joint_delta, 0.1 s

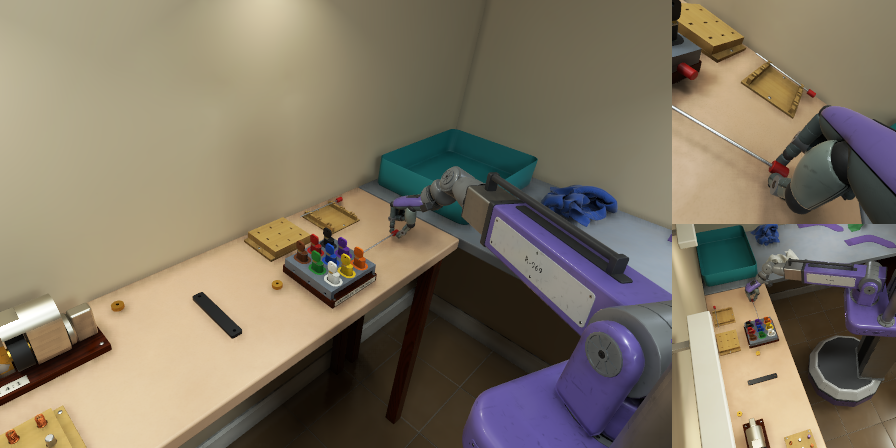R joints 10 84 82 31 -54 -41, 704 -18 33, 2 12 -99, 93 36 7, 0, tips 15 37 122, 16 61 122, 7 33 70, -8 29 65, -17 31 57. Torso joints 644. Base. Camera -134 577 684, 76 -37 -54, -39 -92 8

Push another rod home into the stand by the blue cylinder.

R493498495484515526500t501513495i502487496m500500501r500500499l501500501 B500500500
